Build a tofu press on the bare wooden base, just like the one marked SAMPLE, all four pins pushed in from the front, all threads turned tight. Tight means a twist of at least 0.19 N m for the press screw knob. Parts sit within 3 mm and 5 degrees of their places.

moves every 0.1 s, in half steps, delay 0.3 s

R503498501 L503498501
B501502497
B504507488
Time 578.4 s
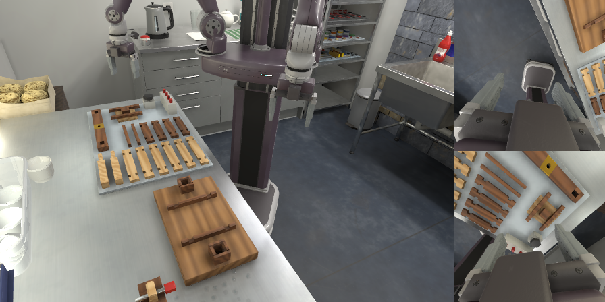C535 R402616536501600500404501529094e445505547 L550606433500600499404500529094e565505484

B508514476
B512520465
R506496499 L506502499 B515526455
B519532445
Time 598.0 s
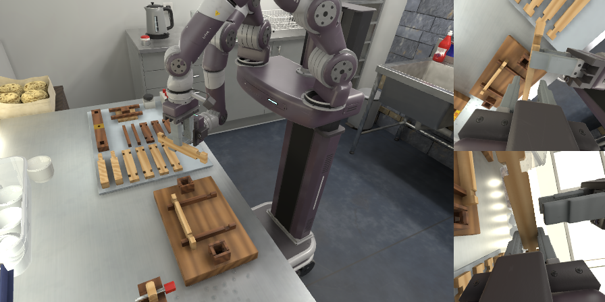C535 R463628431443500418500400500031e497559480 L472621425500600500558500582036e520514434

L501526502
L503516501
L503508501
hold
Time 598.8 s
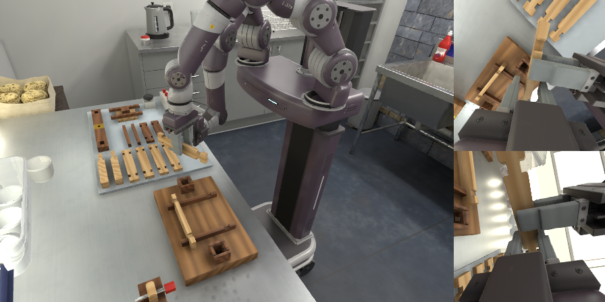C535 R463628431443500418500400500031e497559480 L471628426500600499557501582036e516519434

hold
hold
hold
R501498502500500500511
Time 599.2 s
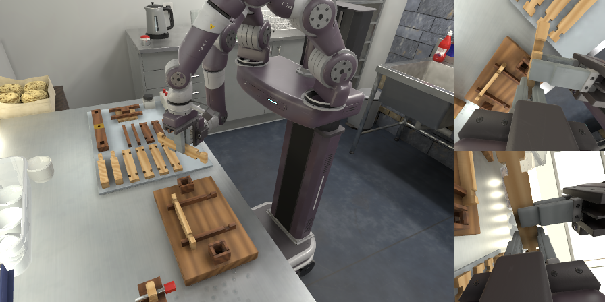C535 R463628431443500418500400500031e497559480 L471629426500600499557501582011e516519434

hold
hold
R503498501
hold
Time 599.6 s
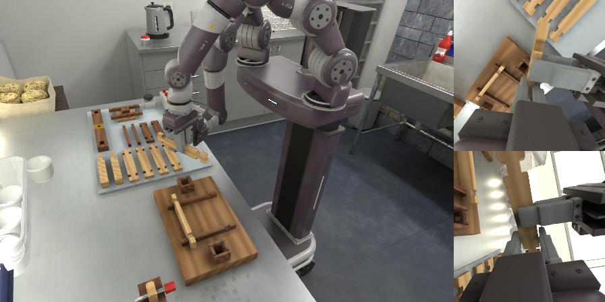C535 R463628431443500418500400500042e497559480 L471629426500600499557501582011e516519434

hold
R508498509
R518498524
R516504549508504497500 L507500496500504500500
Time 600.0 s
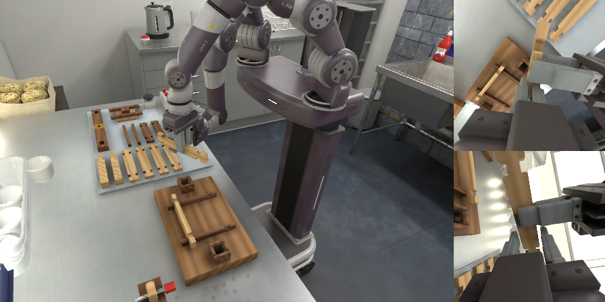C535 R463628431443500418500400500042e497559480 L471629426500600499557501582011e516519434

R507516578525510491500 L513506487500508500500
R493522599538516486500 L521512477500512500500
R484528607545520481500 L529516468500518500500
R481530609547522478500 L537518461500522500500
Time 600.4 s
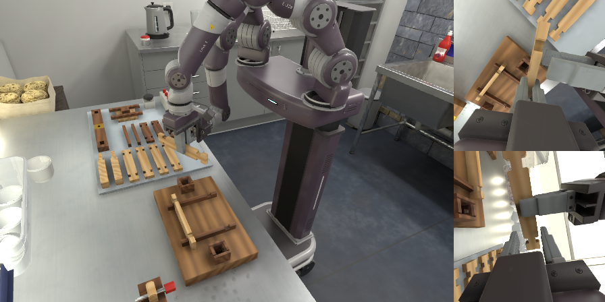C535 R465629441440509420497400491042e497556484 L472629424500600500559500581011e516519433

R481530609548522475500 L537520458500522500500
R482528610546522471500 L538522460500520500500
R483528612544524468500 L537522461498520501500
R484528614540526466500 L537520461498520501500
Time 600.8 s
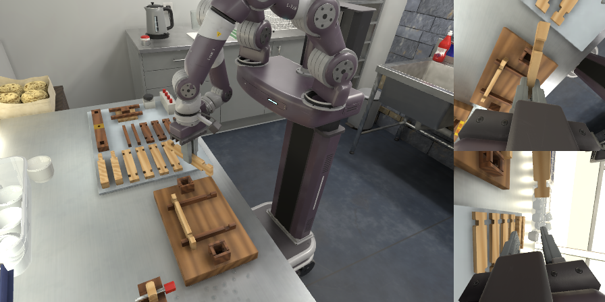C535 R461635464434543439478411461042e492542493 L479634416500600500571500571011e518520427

R487526614538526462500 L536518459500520500500
R490524612534526460500 L537520458500520500500
R492524611530526458500 L538522460500518500500
R493522613525526454500 L537520461498518501500
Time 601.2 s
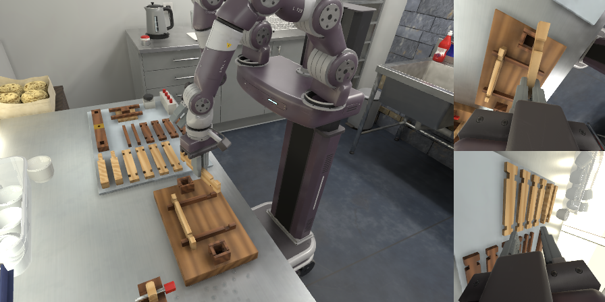C535 R458641488441573467450434444042e486530504 L487639407500600500581500559011e520521421

R493522613521528451500 L537520461497518499500
R493522610516526450500 L534524464499516498500
R495520609510526449500 L527530471500512500500
R498530598509522454500 L516532481500508500500
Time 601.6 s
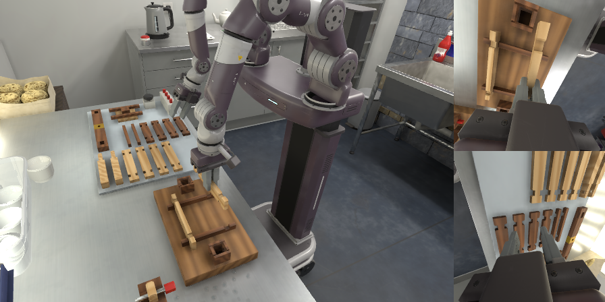C535 R456647511465593491423466446042e480523517 L495644398500600500588500547011e522524414

R497552575506516464500 L509534492
R496560547502510477500 L503530498498502501500
R496552524 L503522501
R501536506 L503512501
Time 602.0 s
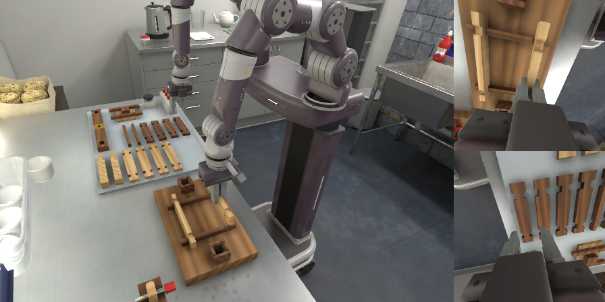C535 R455655530496600500409497458042e470528530 L498651394500600500591500541011e521530408

R503514501 L503504501
hold
hold
hold
